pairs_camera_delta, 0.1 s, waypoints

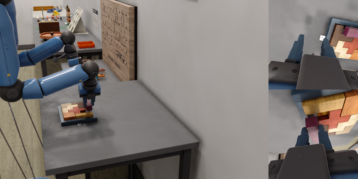R -217 63 1430, -14 66 74, -95 12 -29, 25. L -301 -51 1579, 14 92 36, 31 31 -90, 42. Base. Camera 653, 0 -93 -36

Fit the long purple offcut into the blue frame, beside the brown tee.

R: position x=-1 y=+15 z=+5 grip=-25 | L: position x=+0 y=+0 z=+0 rotation rx=+0.0 ry=-0.1 rz=+0.1 | base forward=+0 left=+0 turn_left=+0.0
